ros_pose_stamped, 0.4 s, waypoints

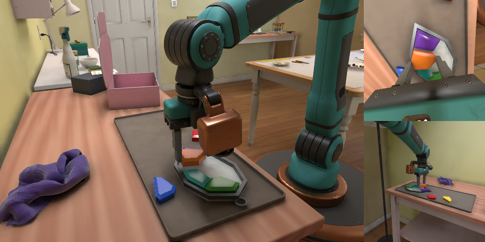R 692 -101 50, 0 0 -100, -88 47 0, 57. Camera 1039 199 326, -66 -63 -40, -69 73 -1
pose: {position: {x: 0.6922, y: -0.1010, z: 0.0498}, orientation: {x: 0.514, y: -0.858, z: -0.002, w: 0.000}}
gripper: {position: 0.0570}

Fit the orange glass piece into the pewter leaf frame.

pose: {position: {x: 0.6930, y: -0.1017, z: 0.0346}, orientation: {x: 0.518, y: -0.855, z: -0.002, w: 0.000}}
gripper: {position: 0.0512}
